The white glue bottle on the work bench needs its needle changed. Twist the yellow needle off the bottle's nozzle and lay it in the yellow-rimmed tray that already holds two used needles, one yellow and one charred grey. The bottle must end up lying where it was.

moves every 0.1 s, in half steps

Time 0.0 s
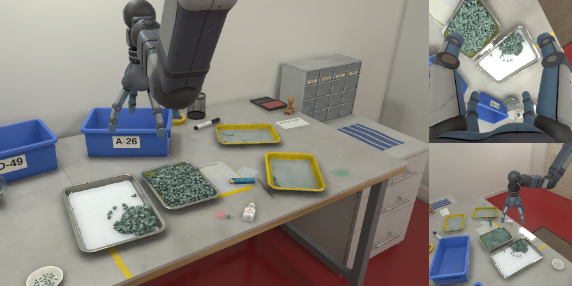C526 R458600484500600500416500446150t500414647i586500647m500586647r414500647e483557424

hold
Ri503500499r497500499
Ri511500495r489500495
Ri517500491r483500491
Ri519500489r481500489
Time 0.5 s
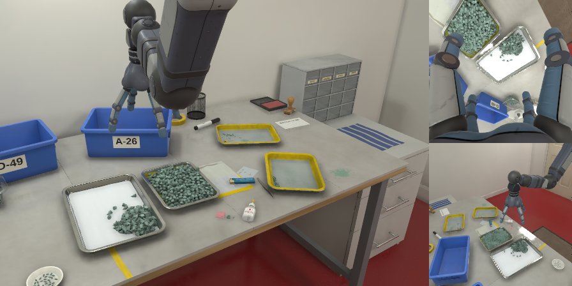C526 R458600484500600500416500446150t500414647i597500641m500586647r403500641e483557424

Ri517500489r483500489
Ri512500491r488500491
Ri509500493r491500493
hold
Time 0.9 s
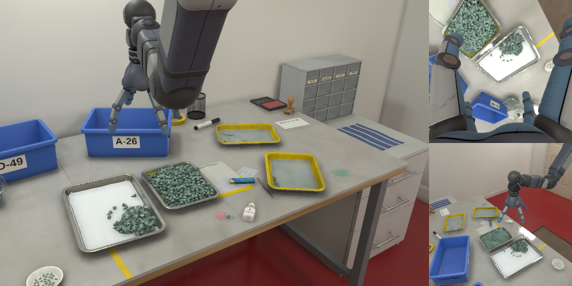C526 R458600484500600500416500446150t500414647i613500630m500586647r387500630e483557424

hold
R486510490502504502500t500504500m500496500
R465528476507510503500t500507500m500493500
R443546454509516506500t500510500m500490500
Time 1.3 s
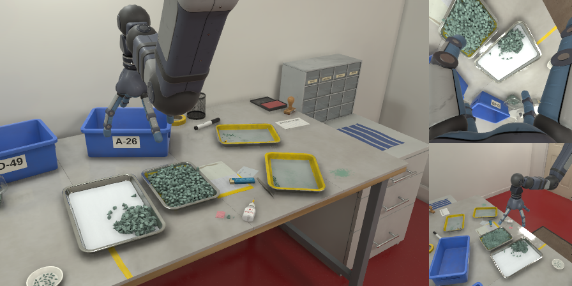C526 R455603481499600502414500448148t500418647i615500629m500582647r385500629e482559422

R430558438512520510500t500510500m500490500
R425564422513524514500t500509500m500490500
R425562414513526516500t500507500m500489500
R432558407509526519500t500505500m500489500
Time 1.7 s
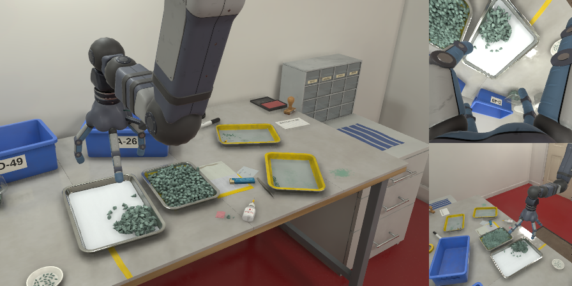C526 R437617464490599513406495466121t500431647i615500629m500567647r385500629e483565406

R439552401508526523500t500505500m500489500
R456542413506522521500t500506500m500489500
R474526436503516516500t500507500m500489500
R481514453502512512500t500508500m500489500
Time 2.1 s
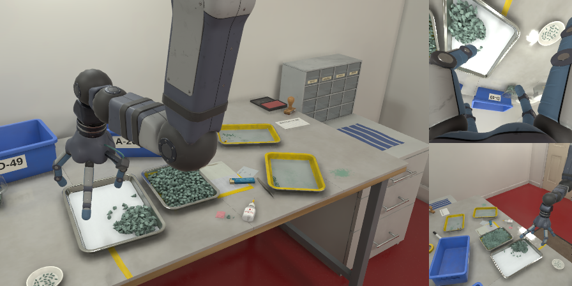C526 R429625448480596519403484480101t500438647i615500629m500555647r385500629e490569392

R484512454500510510500t500508500m500489500
R484512454498508511500t500508500m500488500
R485512452498510513500t500508500m500488500
R484518424496516521500t500507500m500488500
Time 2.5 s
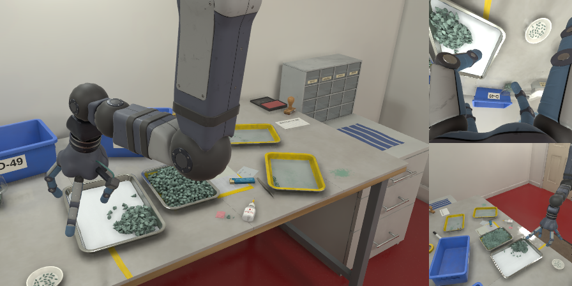C526 R426627438473594520404476488077t500448647i615500629m500541647r385500629e495570386

R484524391493522528500t500508500m500488500
R495522373488524533500t500510500m500488500
R503514373484524535500t500511500m500488500
R513504392483522531500t500511499m500488499
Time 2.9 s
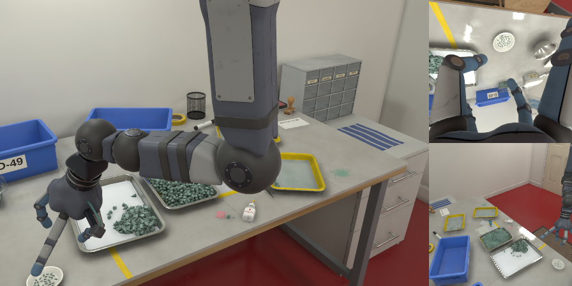C526 R425631412456588518411454508052t500460647i615500629m500528647r385500629e512569377

R516498418484516525500t500511499m500488499
R510498455488508514500t500511500m500494500
Rt500512500m500495500
Rt500511500
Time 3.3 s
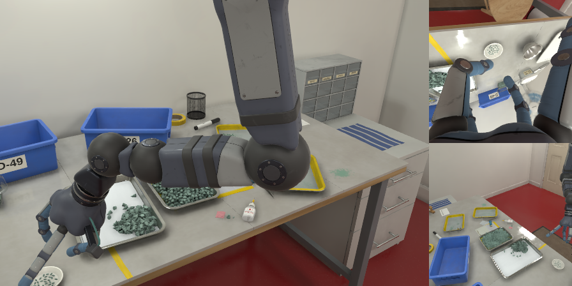C526 R427631404449585515416447516030t500473647i615500629m500519647r385500629e522567376

Rt500511500
Rt500505497i499500501m500489495r501500501
R500500500t500501500i499500500m500499500r501500500 B500497500
Rt500502501 B501490500
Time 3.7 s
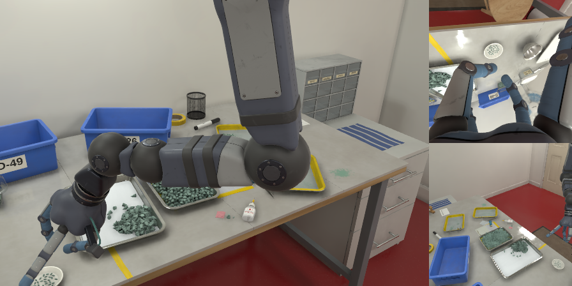C526 R427631404449585515416447516016t500481645i614500630m500513645r386500630e522567376

Rt500505499m500496498 B502482500
Rt500499501m500503501 B503473500
Rt500501500i504500496r496500496 B503466500
Rt500499501i502500498r498500498 B504459501
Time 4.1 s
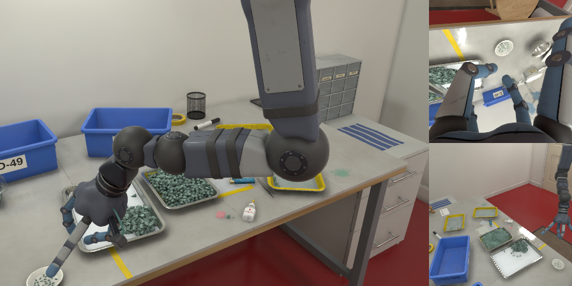C526 R437631412450585515416448516018t500482646i610500633m500516646r390500633e530567382

Rm500502501 B505453501
B505447500
Ri503500498r497500498 B505442500
B506438501
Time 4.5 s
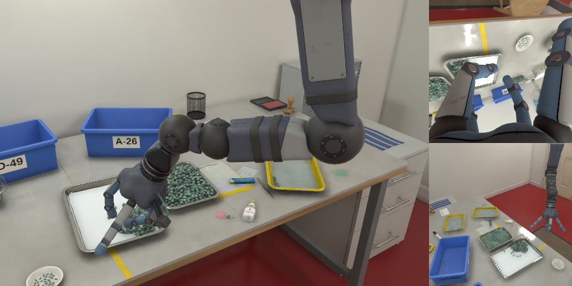C526 R453631424450585515416448516019t500482646i608500635m500517647r392500635e548567396

Ri504500497r496500497 B507434501
Ri505500496r495500496 B507431500
B507429500
B507428501
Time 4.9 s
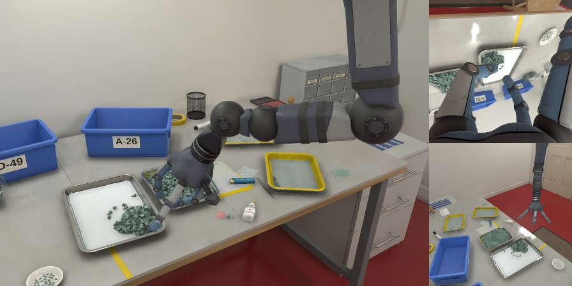C526 R479631445450585515416448515019t500482647i614500630m500517647r386500630e571567415

B507428501
B507428500
B507430500
B507432501
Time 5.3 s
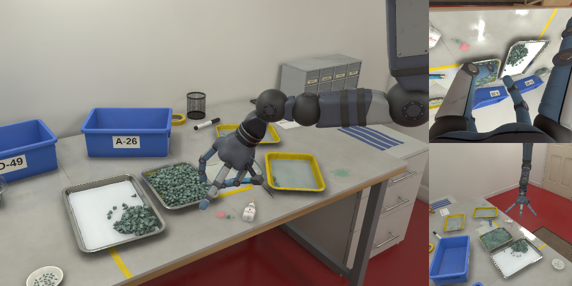C526 R503631465449585515416448515019t500482647i615500629m500517647r385500629e595567434

B507436501
B506440500
B505444500
B505450501
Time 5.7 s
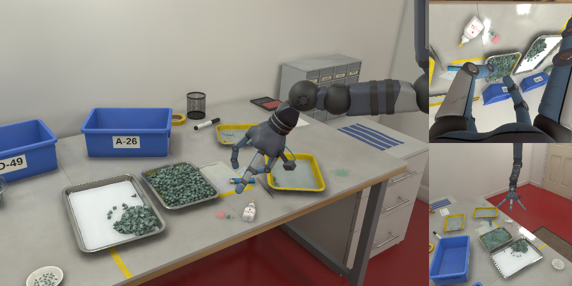C526 R522631480449585515416448515019t500482647i615500629m500517647r385500629e615567451

B504456501
B504463500
B503470500
B502478500
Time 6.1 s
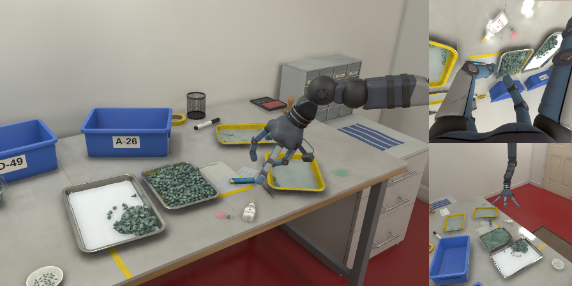C526 R533631489449585515416448515019t500482647i615500629m500517647r385500629e628567461

B501486500
B501493500
hold
hold
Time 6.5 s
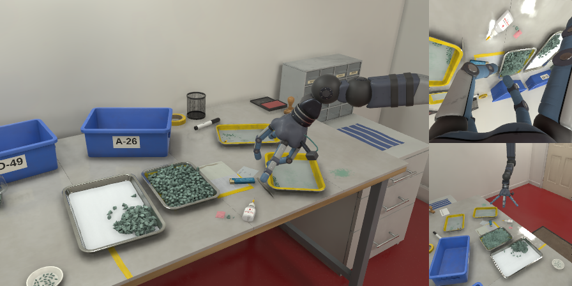C526 R536631492449585514416447515019t500482647i615500629m500517647r385500629e631567464

hold
hold
R496512503499500492500
R492526503495500483500
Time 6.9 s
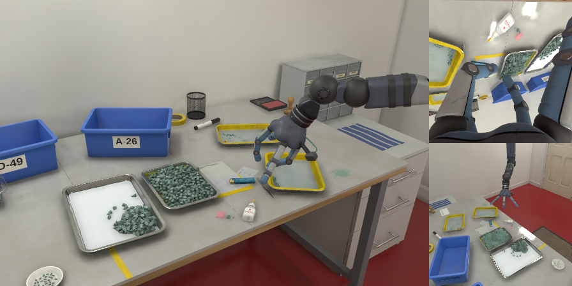C526 R536632492451586514415449515019t500482647i615500629m500517647r385500629e630568464

R487532506491502473500
R489534508490502467500
R487528508490500465500
R489520506490500465500
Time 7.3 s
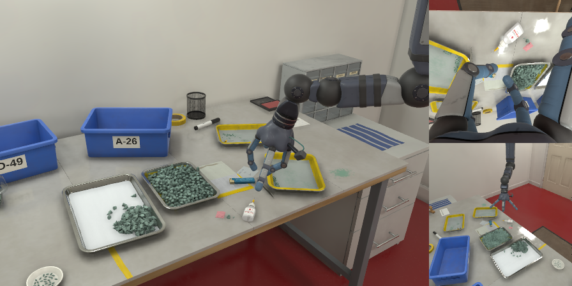C526 R534639493474596507405473519019t500482647i615500629m500517647r385500629e616570468

R491510506490502465500
R492504503490502467500
R492496503491500471500
R494492503494498477500
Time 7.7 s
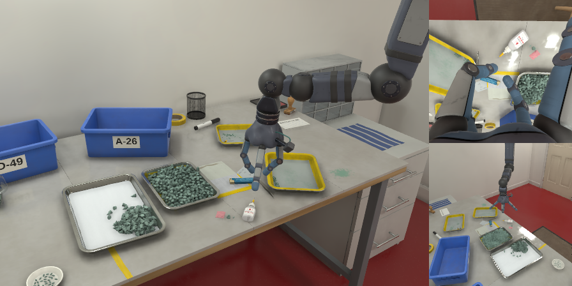C526 R533640494496600501402496520019t500482647i615500629m500517647r385500629e600570473

R498494502496498487500
hold
hold
hold
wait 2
